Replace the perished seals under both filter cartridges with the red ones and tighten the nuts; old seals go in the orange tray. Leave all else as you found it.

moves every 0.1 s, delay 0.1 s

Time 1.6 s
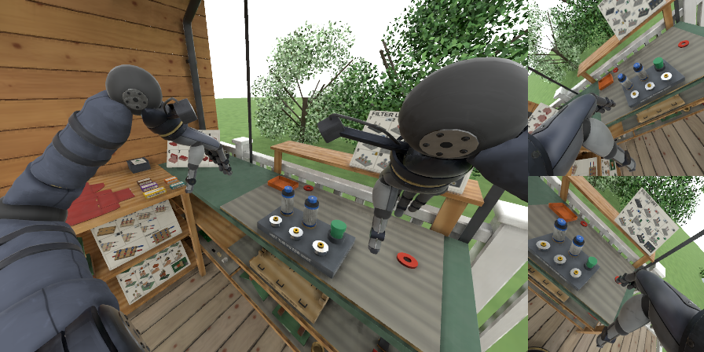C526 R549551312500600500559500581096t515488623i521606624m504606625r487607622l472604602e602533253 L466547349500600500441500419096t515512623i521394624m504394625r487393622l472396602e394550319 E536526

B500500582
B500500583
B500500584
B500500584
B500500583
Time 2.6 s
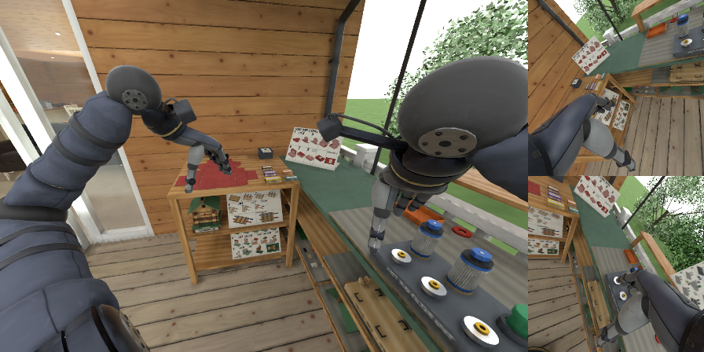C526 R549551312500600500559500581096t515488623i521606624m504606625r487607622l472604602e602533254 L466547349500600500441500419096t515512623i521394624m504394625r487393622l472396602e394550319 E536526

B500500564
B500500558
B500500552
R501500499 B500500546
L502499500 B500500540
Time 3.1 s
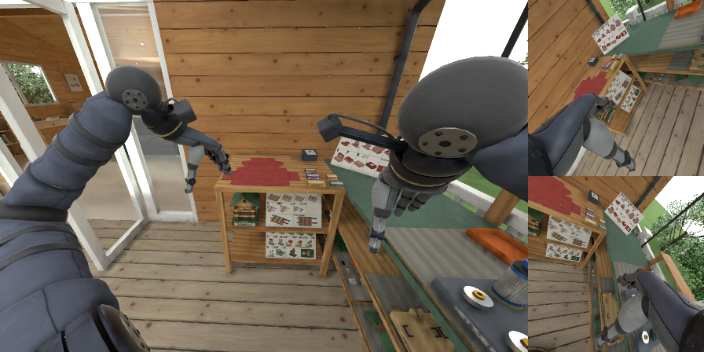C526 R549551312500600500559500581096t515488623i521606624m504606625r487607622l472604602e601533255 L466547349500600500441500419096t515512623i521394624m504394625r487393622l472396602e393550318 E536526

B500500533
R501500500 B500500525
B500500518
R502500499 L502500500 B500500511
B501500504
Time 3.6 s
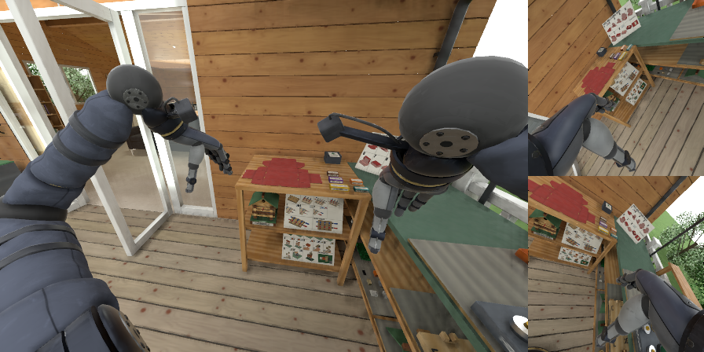C526 R549551312500600500559500581096t515488623i521606624m504606625r487607622l472604602e601533256 L466547350500600500441500419096t515512623i521394624m504394625r487393622l472396602e392550317 E536526

B506500500
B514500499
L501501502 B524500499
R502502504 B533500499
B541500500
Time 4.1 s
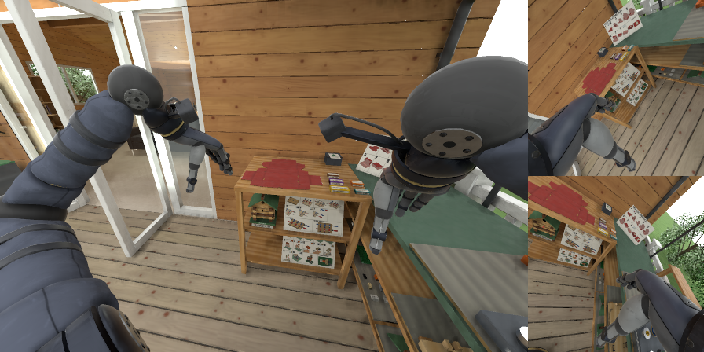C526 R550551312500600500559500581096t515488623i521606624m504606625r487607622l472604602e600533256 L466547350500600500441500419096t515512623i521394624m504394625r487393622l472396602e391550315 E536526

B547500500
B554500500
B560500500
B564500500
B567500499
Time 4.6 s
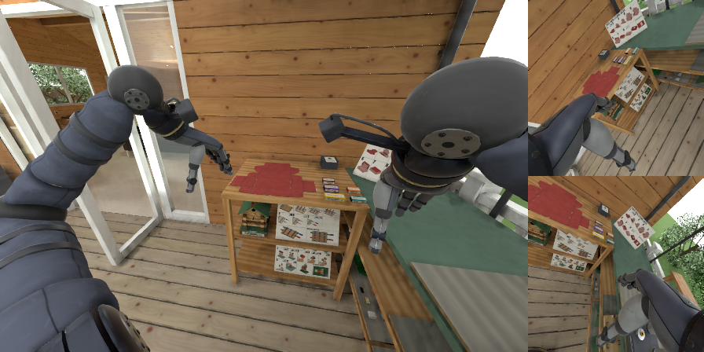C526 R550551312500600500559500581096t515488623i521606624m504606625r487607622l472604602e599533254 L466547350500600500441500419096t515512623i521394624m504394625r487393622l472396602e390550314 E536526

B569500499
B569500500
B569500500
B567500500
B564500500
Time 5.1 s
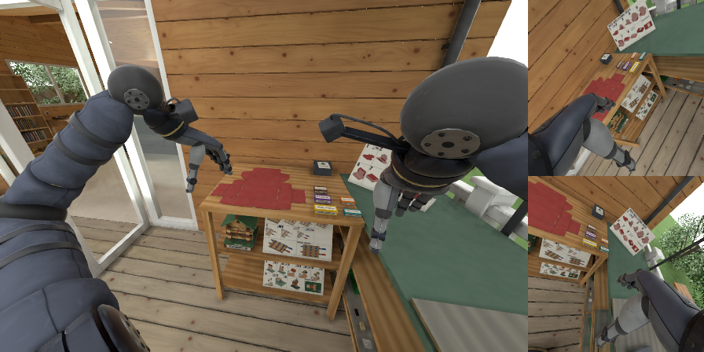C526 R550551312500600500559500581096t515488623i521606624m504606625r487607622l472604602e599533254 L466547350500600500441500419096t515512623i521394624m504394625r487393622l472396602e389550313 E536526

B559500500
B554500499
B548500499
B541500500
B533500500
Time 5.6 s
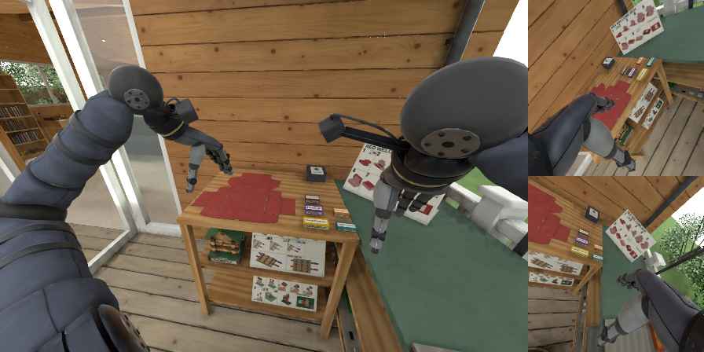C526 R550551312500600500559500581096t515488623i521606624m504606625r487607622l472604602e599533254 L466547350500600500441500419096t515512623i521394624m504394625r487393622l472396602e390550314 E536526

B524500500
B515500500
hold
B501500496
B499500488
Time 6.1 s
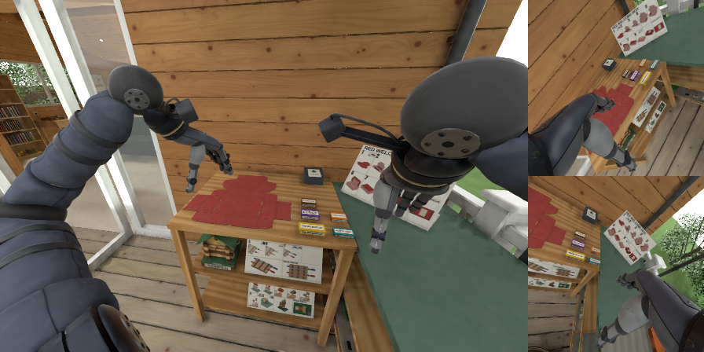C526 R550551312500600500559501581096t515488623i521606624m504606625r487607622l472604602e601533256 L466547350500600500441500419096t515512623i521394624m504394625r487393622l472396602e391549316 E536526

B500500479
B500500470
B500500462
R501500499 L502500500 B500500454
B500500448
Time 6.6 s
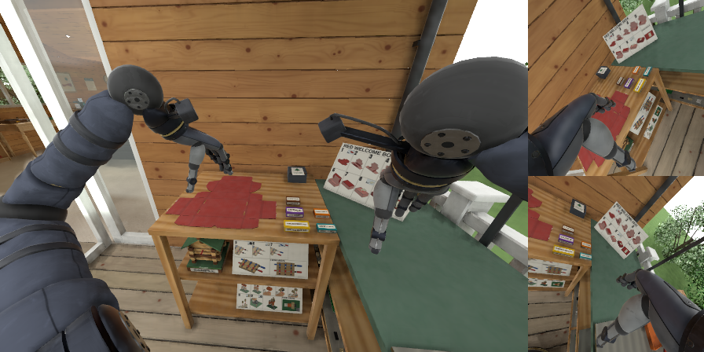C526 R550551312500600500559500581096t515488623i521606624m504606625r487607622l472604602e600533258 L466547350500600500441500419096t515512623i521394624m504394625r487393622l472396602e390550314 E536526

R501500499 B500500442
B500500436
R501500500 L501500500 B500500430
B500500426
B500500423
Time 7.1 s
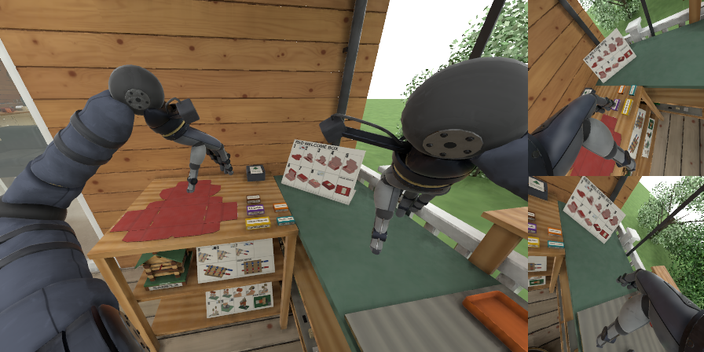C526 R550551312500600500559500581096t515488623i521606624m504606625r487607622l472604602e600533259 L467547350500600500441500419096t515512623i521394624m504394625r487393622l472396602e389549313 E536526

B500500420
B500500418
B500500418
R501500499 B500500418
B500500419
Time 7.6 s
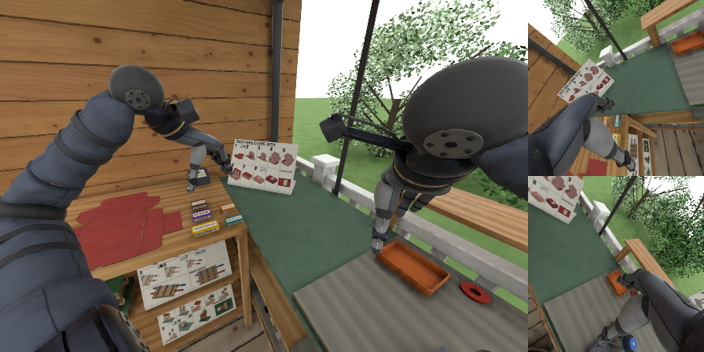C526 R550551312500600500559500581096t515488623i521606624m504606625r487607622l472604602e600533260 L467547350500600500441500419096t515512623i521394624m504394625r487393622l472396602e388549313 E536526

B500500421
B500500424
R499500500 B500500427
B500500432
B500500438
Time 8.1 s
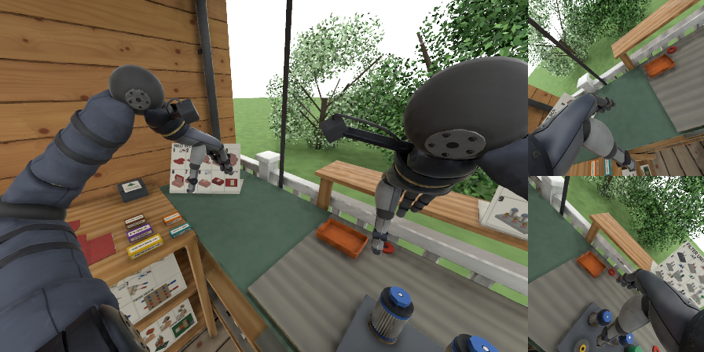C526 R550551312500600500559500581096t515488623i521606624m504606625r487607622l472604602e600533259 L467547350500600500441500419096t515512623i521394624m504394625r487393622l472396602e389549313 E536526

B500500444
B500500451
B500500458
R499500500 B500500466
L499500500 B500500474
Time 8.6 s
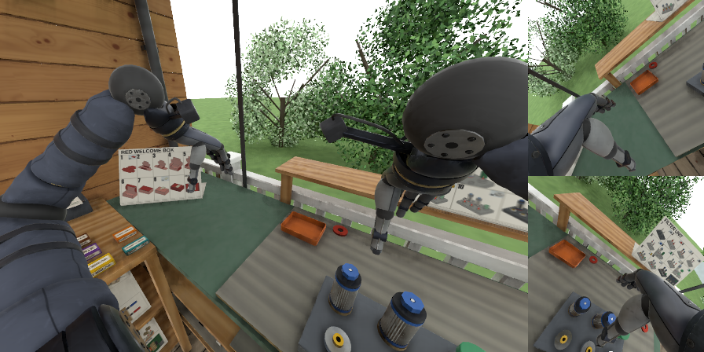C526 R550551312500600500559500581096t515488623i521606624m504606625r487607622l472604602e601533258 L467547350500600500441500419096t515512623i521394624m504394625r487393622l472396602e390549315 E536526

B500500483
R498499501 L498500499 B500500491
hold
R499500500
hold
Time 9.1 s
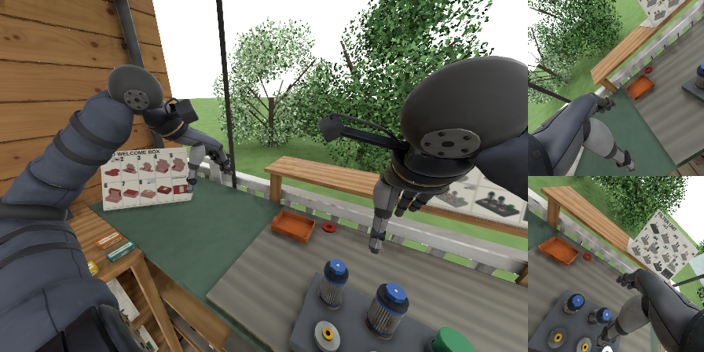C526 R550551312500600500559500581096t515488623i521606624m504606625r487607622l472604602e601533257 L466547349500600500441500419096t515512623i521394624m504394625r487393622l472396602e391550316 E536526

hold
hold
E490505
E464518
E432534
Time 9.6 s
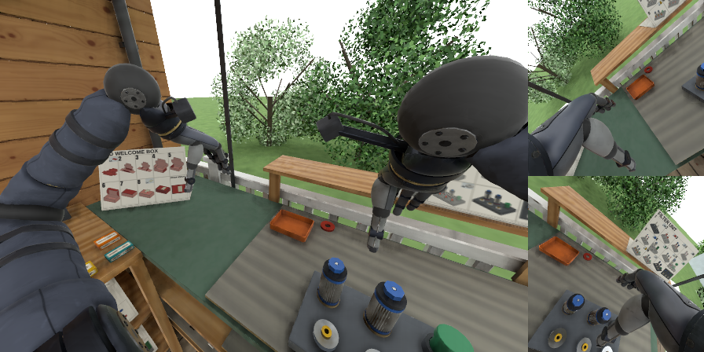C527 R548551313500600500557500582096t515488623i521606624m504606625r487607622l472604602e600533259 L464547349500600500443500418096t515512623i521394624m504394625r487393622l472396602e389549314 E535526

E405547
E395552
E406546
E436531
hold
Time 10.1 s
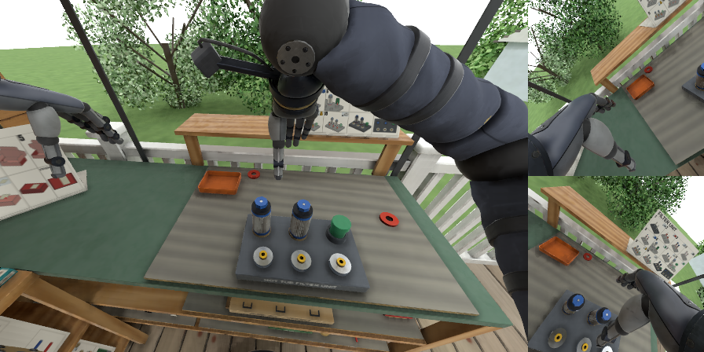C540 R504546328500600500513500599096t515488623i521606624m504606625r487607622l472604602e575528304 L412542321500600500487500401096t515512623i521394624m504394625r487393622l472396602e362545256 E507540

hold
hold
hold
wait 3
R500501500 L500501500
Re501497501 Le499501501
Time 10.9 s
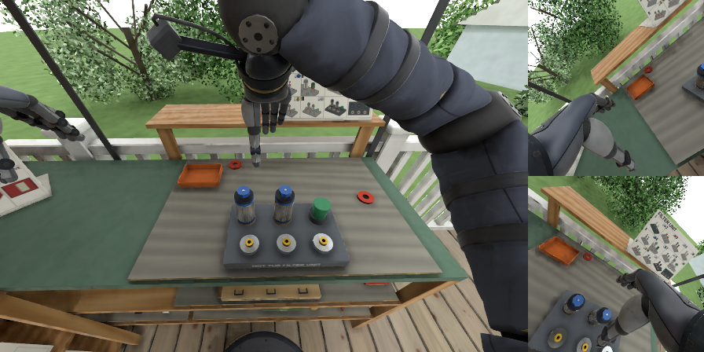C542 R496545329500600500505500600096t515488623i521606624m504606625r487607622l472604602e569528310 L406541315500600500495500400096t515512623i521394624m504394625r487393622l472396602e361544246 E503542

Re502495502 Le499501501
Re503493502 Le499501502
Re503493502 Le499501502
R500500500e502493502 L500500500e500500501
Re502495502 Le500500501
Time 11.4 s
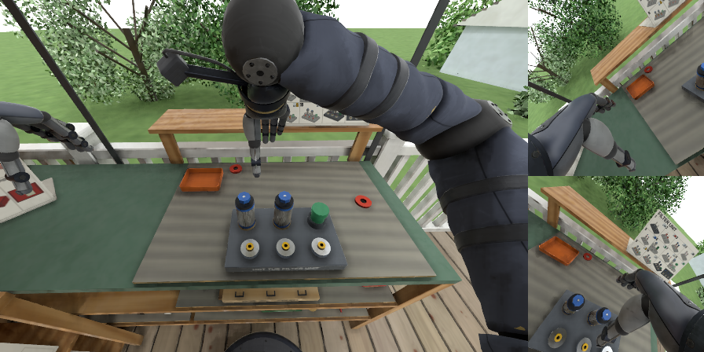C542 R496552329500600500505500600096t515488623i521606624m504606625r487607622l472604602e570532311 L406549315500600500495500400096t515512623i521394624m504394625r487393622l472396602e361551247 E503542

R500499500e501496501 L500500500e500500501
Re501498501
hold
hold
hold
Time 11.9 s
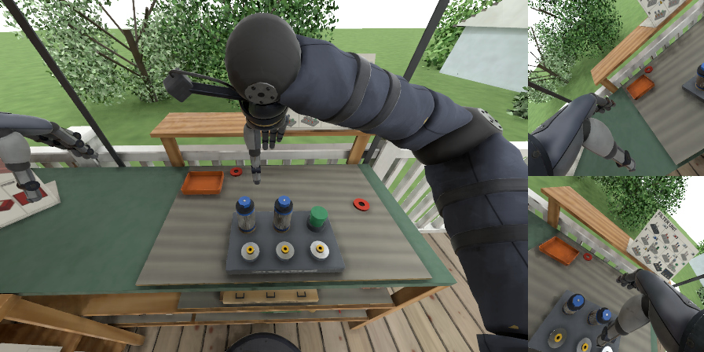C542 R496556329500600500505500600096t515488623i521606624m504606625r487607622l472604602e571534312 L406552315500600500495500400096t515512623i521394624m504394625r487393622l472396602e361555247 E503542

R500500500
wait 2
Li501500500r500516501l500505502
Li502500500m501500500r500543492l502529507
Lm502500500r502562465l506558491
Li502500500r503549448l507559464
Lr503523457l505534455
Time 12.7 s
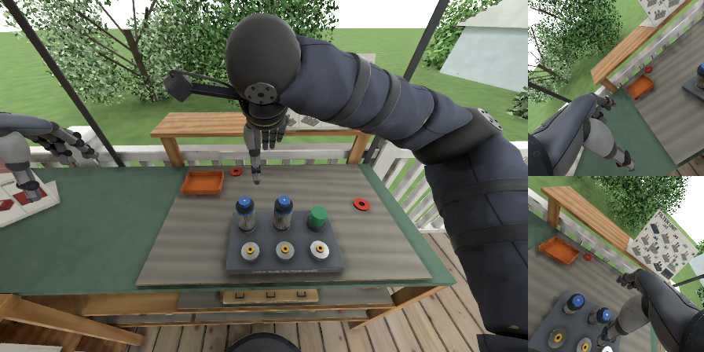C542 R496556329500600500505500600096t515488623i521606624m504606625r487607622l472604602e571534312 L406552315500600500495500400096t515512623i523395624m505394625r488437612l474427608e361555247 E503542

Lr501504479l501508466
Ll500500488
Lr500500496l501500495
hold
Ri501500500m501500500r500484501l500495502
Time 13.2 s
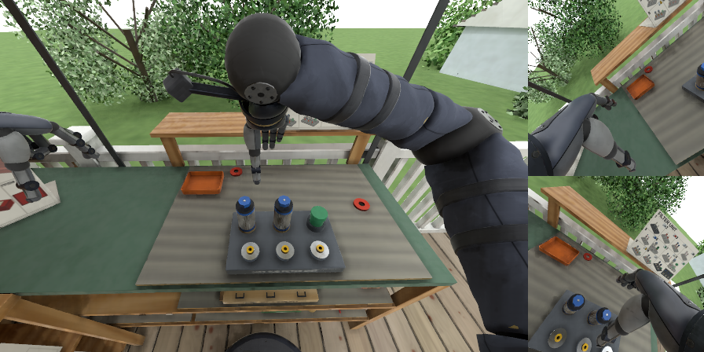C542 R496556329500600500505500600096t515488623i521606624m504606625r487607622l472604602e571534312 L406552315500600500495500400096t515512623i524395624m506394625r490460569l479462562e361555247 E503542

Ri502500500r500456492l502471507
Rm502500500r502438465l506442491
Ri502500500r503451448l507441464
Rr503477457l505466455
Rr501496479l501493468
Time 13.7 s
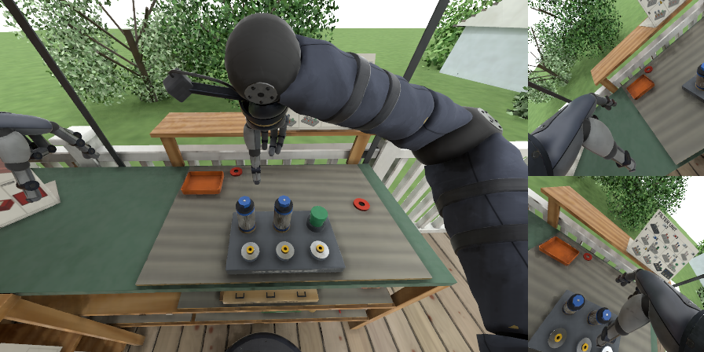C542 R496556329500600500505500600096t515488623i523605624m506606625r489543590l477547595e571534312 L406552315500600500495500400096t515512623i524395624m506394625r490460567l479461560e361555247 E503542

Rl500501486
Rt500502501i500496501m500498500r500501496l500500494 Lt500498501i500504501m500502500
R506509502500504500500t500510501i500486501m500489500e507495497 L499510499500504500500t500490501i500514501m500511500
R513520505500509500500t500511501i500486501m500488500e515491494 L498523498500510500500t500489501i500514501m500512500
R521533509500511500500t500513501i500489500m500488500e524487490 L498538498500516500500t500487501i500511500m500512500
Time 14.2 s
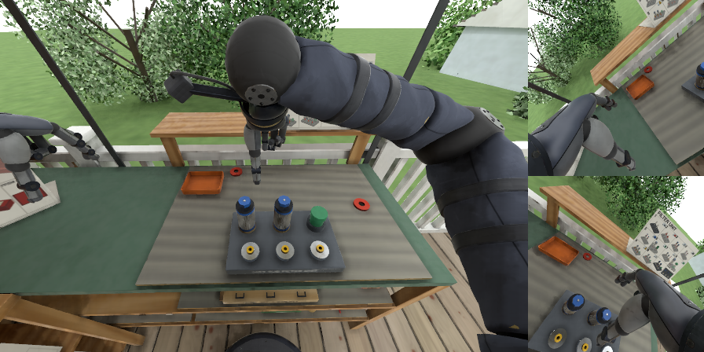C542 R497557329500600500508500600096t515491624i524600626m506603625r490540567l478539560e572533311 L406554315500600500492500400095t515509624i524400626m506397625r490460567l479461560e361557247 E503542

R527544512500511500500t500512500i500490500m500488500e529487488 L499549498500520500500t500488500i500510500m500512500
R529550512500510500500t500513500i500489500m500488500e526501492 L504554499500524500500t500488500i500511500m500512500
R528549511500510500500t500512500i500490500m500488500e520515497 L511554500500528500500t500488500i500510500m500512500
R520540508500509500500t500509500i500497500m500496500r500500499 L520550504500532501500t500491500i500503500m500504500r500499499l500499499
R511528505500508500500t499500500i500499500m500499500 L530544508500535501500t499500500i500501500m500501500
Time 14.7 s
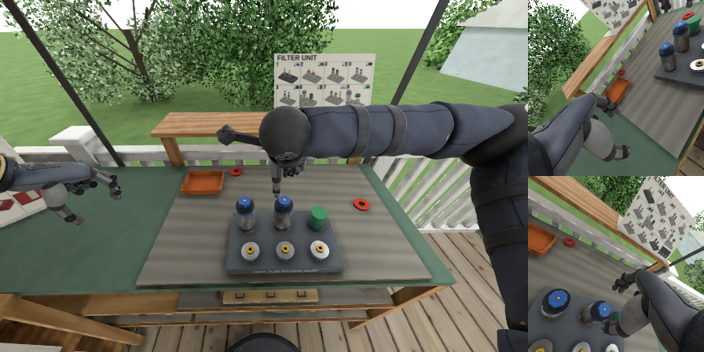C542 R511580335500600500527500596056t515511624i524581626m506583625r490540567l478539560e585532307 L407579314500600500454500411057t515490624i524419626m506417625r490460567l479461560e368587245 E503542

R504516502t500503500i500497500m500497500 L537531510500534500500t500499500i500502500m500502500
Rt501520496i499487498m500487497r500500498l501501498 L541517512500532499500t501481497i499512498m500512498r500500498l500500499e495484523
Rt500503500i500498500m500498500r499500500l501500500 L541507512500529500500t500497500i500502500m500502500r499500500l500501500e495479532
R501500500t500497500i500503500m500501500r500500501 L539500512501524500500i500498500m501500500r500500501e502485539
R501500500 L536496512501521499500r500500501l500500501e514504544
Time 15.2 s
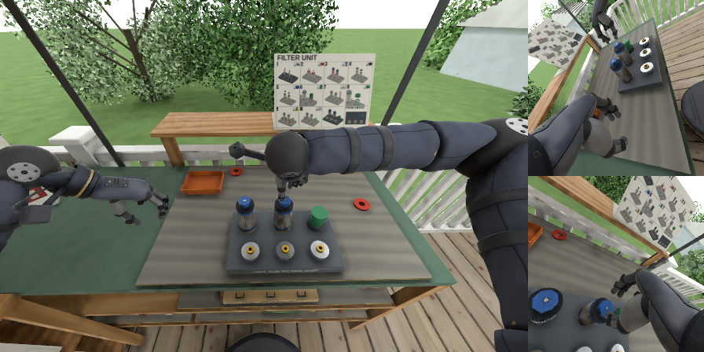C542 R513588336500600500534500594032t516525623i523572625m506573624r490540565l479539558e586536308 L427594319499600499411499454034t515476623i523428625m506426624r490460565l479461559e368585254 E503542

Ri500503500 L538493512500522499500m500499500e526515553
L546490514500525499500e536514562
L552486516500527500500
L554483517501528500500e543493563
L554483516501529500500e538478555
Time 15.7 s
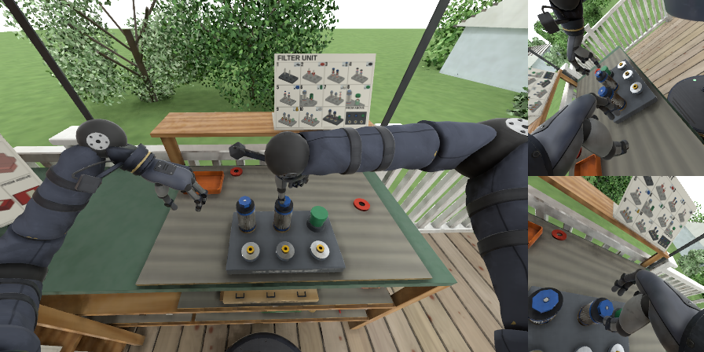C542 R514589336500600500534500594048t515515624i524578625m506578625r490540566l479539559e586536308 L450590326500600499400500498047t515484625i524422625m506422625r490460566l479461560e383589284 E503542

L553486514500531499500e538469549
L551490513500533499500e542469543
L546498512500535499500e542470536
L538506509500532500500e535471527
L524511504501523499500e522479516
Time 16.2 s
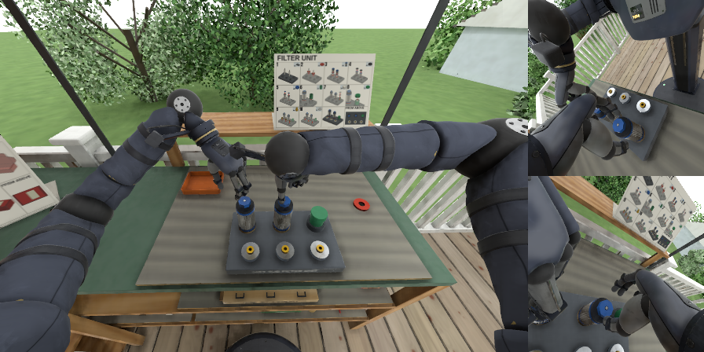C542 R514589336500600500534500594048t515515624i524578625m506578625r490540566l479539559e586536308 L478584334500600499417500556047t515484625i524422625m506422625r490460566l479461560e406574310 E503542

L510511501501514499500e509490506
L502506500
hold
L500500500500500500500
hold
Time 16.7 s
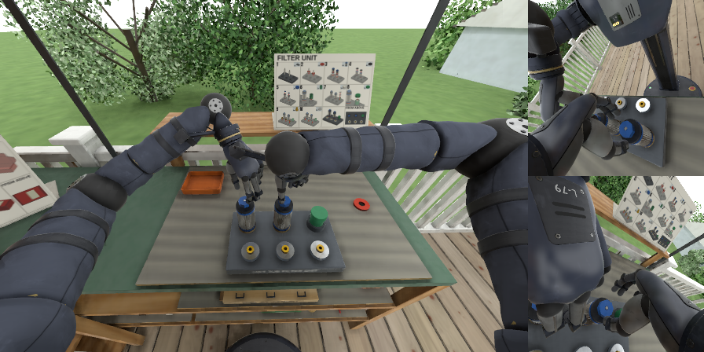C542 R514588336500600500534500594048t515515624i524578625m506578625r490540566l479539559e586536308 L485588335500600500433500574047t515484625i524422625m506422625r490460566l479461560e412568315 E503542

hold
hold
R500510498 L500510498
R501520497 L500520497
R501521498 L500522498
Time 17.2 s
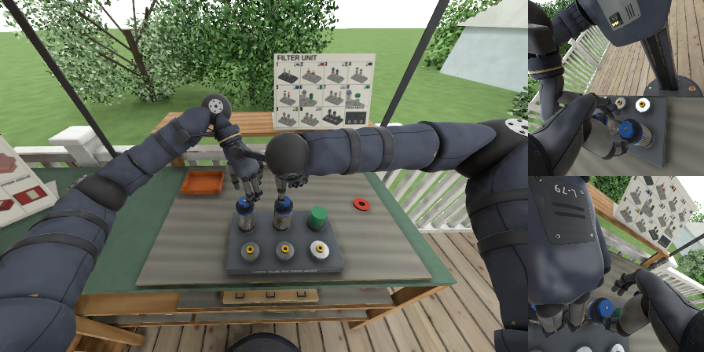C542 R514590336500600500534500594048t515515624i524578625m506578625r490540566l479539559e586537308 L485590335500600500433500574047t515484625i524422625m506422625r490460566l479461560e412569314 E503542

R500516499 L500517500
R500509499 L500510499
hold
R500500500
hold
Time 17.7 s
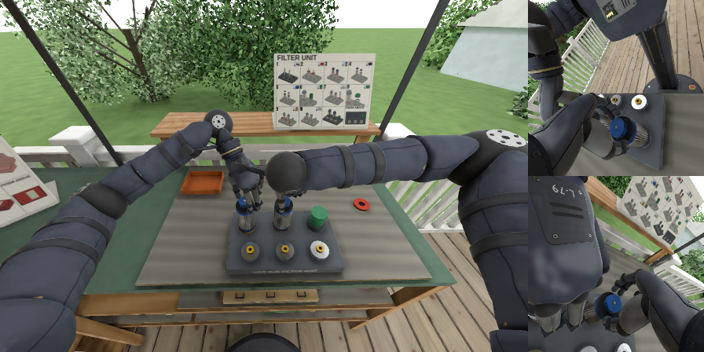C542 R514597335500600500534500594048t515515624i524578625m506578625r490540566l479539559e586541309 L485597334500600500433500574047t515484625i524422625m506422625r490460566l479461560e411573313 E503542

Rt500505500i500496500m500496500 Lt500495500i500504500m500504500
R499500500t500513500i500488500m500489500 Lt500487500i500512500m500512500
R499500499i500488500m500489500 L500500500500499500500i500512500
R500500499500499500500t500511500i500488500m500488500 L500500500500498500500t500489500i500512500m500511500
R500500500500497500500t500503499i500500499m500501499r500500499 L500500499500498500500t501489497i499503499m500502499r500500499l500500499
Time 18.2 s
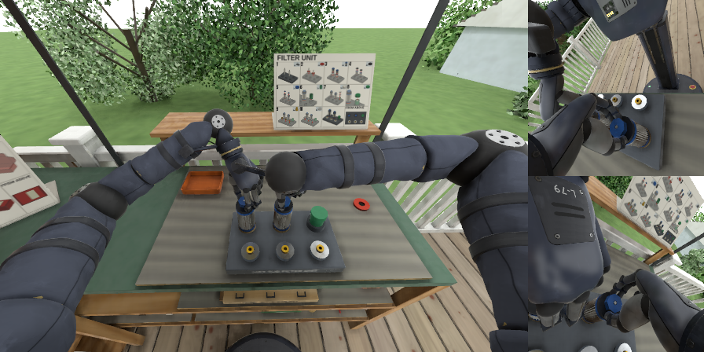C542 R514597335500600500534500594030t515524625i524569626m506569625r490540566l479539559e586541309 L485597334500600500432500574030t514476625i524431626m506432626r490460566l479461560e411573313 E503542

R500500500500496500500t502520493i498492496m500493496r500500497l500501498 L500500499500497500500t504471489i498511496m500510495r500500497l500500497
R500500500500493500500t504537484i497483493m500485492l500500497 L500500500500492500500t506456478i497519492m499518490
R500500500500475500500t505543479i497478492m499481491r500500497e523498489 L500500499500474500500t507456478i498520492r500500497l501499497
R500499500500455500500m499482492r500500497l501500498 L500499499500455500500t508454477i497524491m499522490r500500497l501499498
R501499500501447500500t504543478i498477492m499479491l501501498 L501499499501447499500m500523490l501499498e462499477
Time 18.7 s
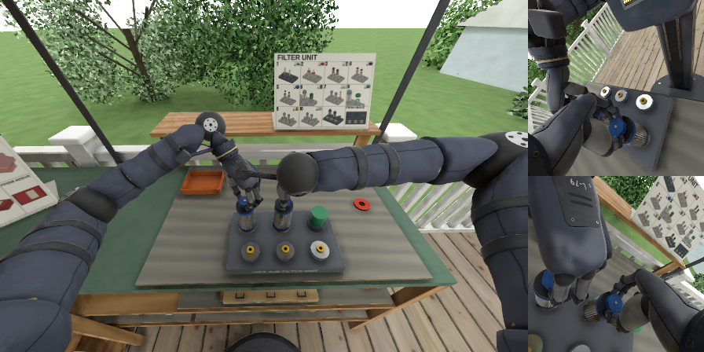C542 R514597334501600499506501600027t516527624i523568624m505568624r491540563l479539557e591541307 L485597334499600500414499552025t508473623i525433625m505432624r490460563l479460556e407574310 E503542

R501499500501446501500t504543479i498476492r500500497l501501498e540505474 L502499500501447499500t515456478r500500497l500500498
R501499501500451501500r500500497l500500498e530500478 L501499500500452499500t514455477r500500497l500500498
R500499501500456501500 L500499500500457499500
R500499501500459501500r499501497l500500498 L500499500500459500500t514455477r500499497l500499498e493501494
R500500500500460501500 L500499499500460500500
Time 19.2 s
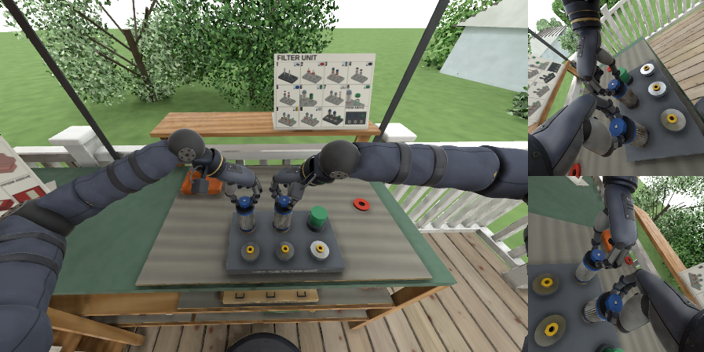C542 R514597335501600500425501566026t516527624i524567625m504568624r491540559l479540554e608543296 L485597334500600500406500465025t511473624i525433625m508432625r491460559l479460553e391572301 E503542

R500500500500460501500e499509502 L501500499500460500500
R500500500500459501500t504543478r500501499l500501499 L501500499500459500500t512455476i496524491r499499499l500499499
R500500500500457500500 L501500499500457500500
R499500500500454500500e479516517 L501500499500454500500
R499500500500450500500t503543478r500501499l500501499 L502500499499450501500t512455476r500499499e540496527
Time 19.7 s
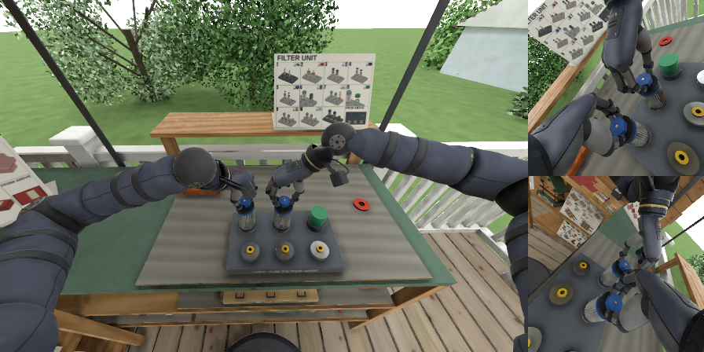C542 R514597335501600500400501495026t516527624i524567625m504568624r490541557l478541552e607549298 L485598334501600500458500409025t513473624i525432625m508432625r490458556l478458551e395574304 E503542

R499500500500446500500 L502500499499447501500e544477530
R499500500499447500500 L502500500500448501500e542459528
R499500500499451500500 L502500500500451501500e538440523
R499500499500463500500e475501511 L502500500500463501500e530446514
R499500499500482500500 L502499501500481502500
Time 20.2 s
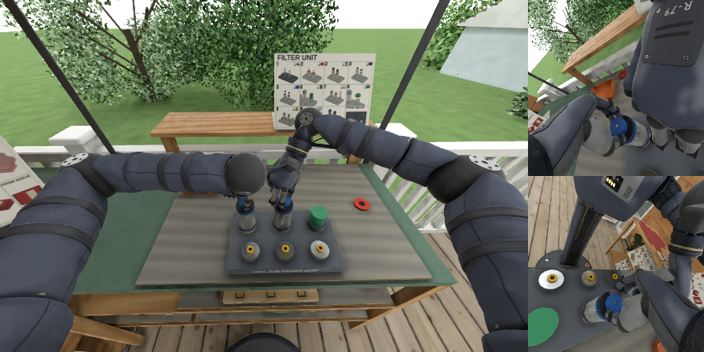C542 R514597335499600500443500418026t515526624i524567625m505567624r490542556l478542551e588553309 L485597334501600501546500411026t514473624i525432625m508433625r490457556l478458551e415557317 E503542

hold
L501500501
hold
Rt501524492i498489496m501490496 L501500501499501500500t506475492i497513497m498512496e499496500
R499500500500501499500t501500500i500499500m500499500 L500500502t499500500i500501500m500500501e499490499
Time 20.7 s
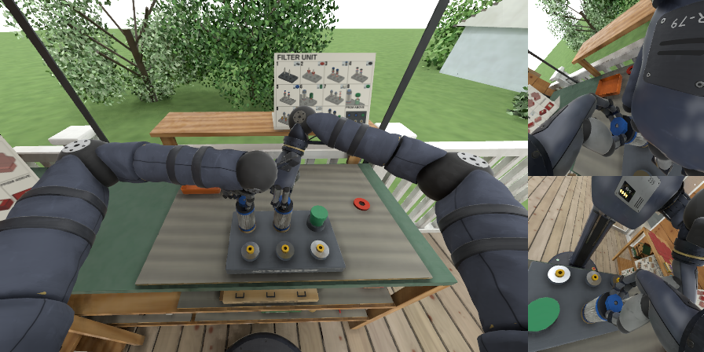C542 R514597335499600500451500413026t515526624i524567625m505567624r490542556l478542551e584553311 L485597334500600500554500416026t515473624i525432625m508433625r490457556l478458551e419551318 E503542

R499500500500503499500t500499500i500501500m500501500 L500500502500503501500t499501500i500499500m500499500e498490499
R499500500500505500500t500498500i500503500m499503500 L500500501500505501500t500502500i500497500m501497500e497490498
R500500501500518500500t500498499i500504500m499504500 L500500501500518501500t500502499i500497499m501496499e486479493
R500500500500538500500t500493499i500508500m500508500r500499502l500499501 L500500501499538501500t500508500i500493500m500492500r500501502l500501501e467480485
R500499499500552500500t500494500m501505501r500497503l500499503 L500500499499551500500t500508500i499493500m500492500r500503503l501502505
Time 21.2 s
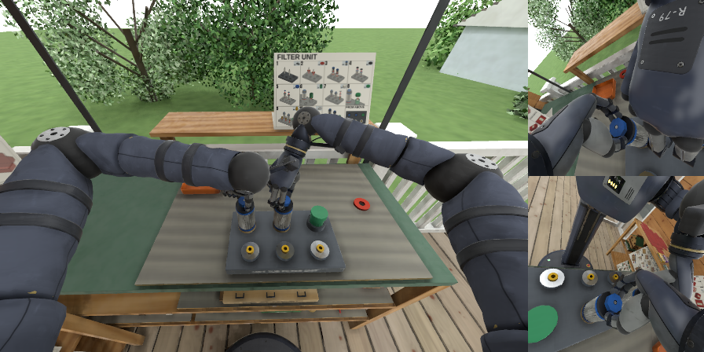C542 R513597335500600500434500425034t515522624i524571625m504571624r490542556l478542551e587553309 L485597334500600500535500406034t515478624i525429625m508429625r490457556l478458551e415544316 E503542

R500500499500556500500t500497501m502502501r500499506l500499503e542492476 L499499498500556500500t500505500i499497500m499496500r500502506l500501503
R500500500500554500500i499500501r500499504l501499506 L498500500500554500500t501500500i499500500m499500500r500501504l501502505
R500499500500549501500i499499500m501500500r500500503e527478479 L498500501500549499500l500501504
R500500500500545501500t500501500r500500502l501499504 L499500501500545499500i499501500r500500502
R501500500501541501500r500500502l500499502e511474487 L500500501500541499500t500499500r500500502
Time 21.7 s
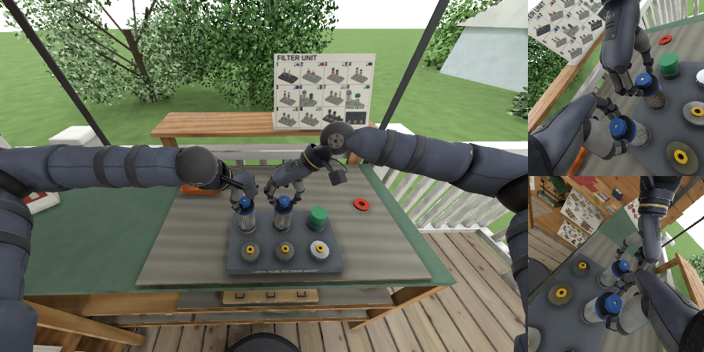C542 R514597335501600500401501512043t515518624i523575625m506575625r490540562l479540558e606547298 L485597334499600499443499418043t515483624i524424625m506424625r490460562l478461558e392545304 E503542

R500500499501538501500r500500502 L499500501500538499500r500500502l501500502
R500499500500536501500r500500502l500500501e498476496 L499500501500537499500r500500502
R500500500500537500500r500500502 L500500501500537500500r500500502
R500500500500539500500 L500500501500538500500r500500502e507521508
R499500500500540500500 L500500501500539500500
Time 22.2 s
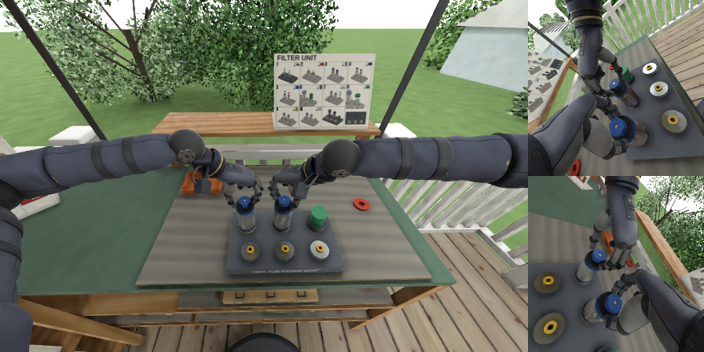C542 R514597335500600500433500574042t515518624i523575625m506575625r490540565l479539559e607535295 L485597335499600500403499475043t515482624i524425625m506424625r490460565l479461560e387548300 E503542

R499500501500545500500e472489517 L499501500500544500500e521534516
R499500500500550500500 L500500500500551500500
R500500501500554500500e453489523 L500501500499555500500
R500500501500555500500 L500500501500555500500
R500500500500538499500 L500500500500538500500
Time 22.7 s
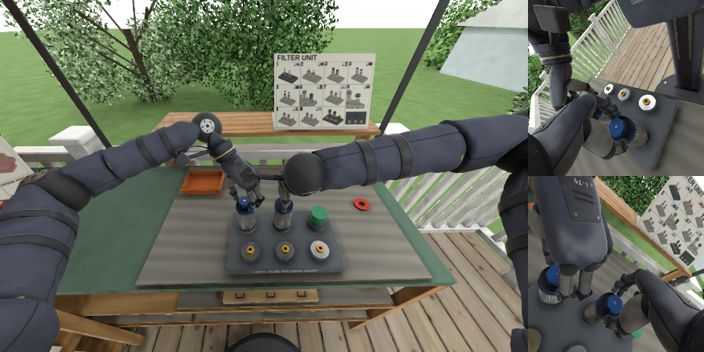C542 R514597335499600500516500599042t515518624i523575625m506576625r490540566l479539560e592530303 L485597334500600500421500561043t515482624i524425625m506424625r490460566l479461560e400561309 E503542

R500500499500516499500
hold
hold
hold
hold
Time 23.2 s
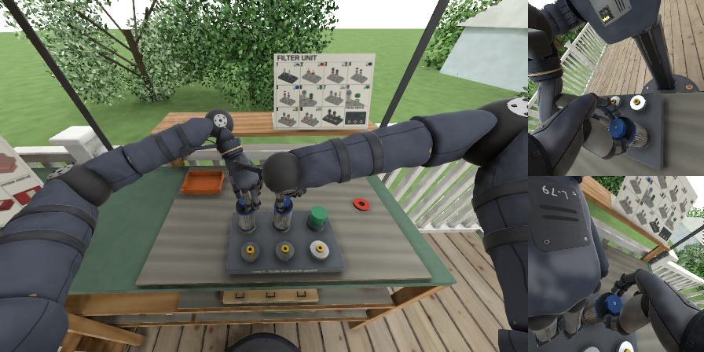C542 R514597335500600501539499592042t515518624i523575625m506576625r490540566l479539560e582529308 L485597334500600500437500577043t515482624i524425625m506424625r490460566l479461560e408562314 E503542

hold
L501501501
hold
L500500500500501500500
R500501500
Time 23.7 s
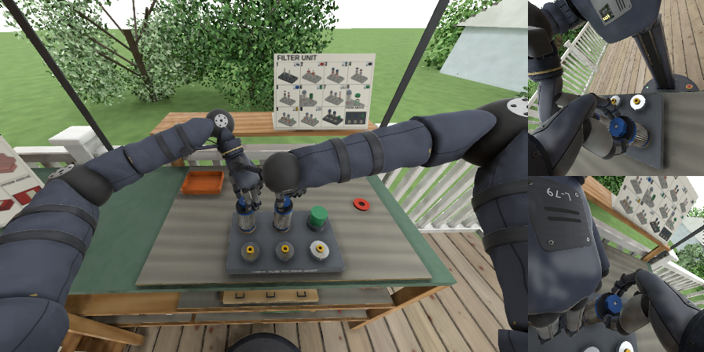C542 R514597335500600501539499592042t515518624i523575625m506576625r490540566l479539560e582529307 L485597335500600500437500577043t515482624i524425625m506424625r490460566l479461560e408562314 E503542

hold
Rt500506500i500494500m500494500 L500500500500499500500t500494500i500506500m500506500
R500499500499499500500t500512500i500489500m500488500 L501499500t500488500i500511500m500511500
R500499500499497500500i500489500m500488500 L501499500500498500500i500511500m500511500
R500499500500496500500t500502500i500501500m500501500 L500499500500496500500t500496500i500501500m500501500
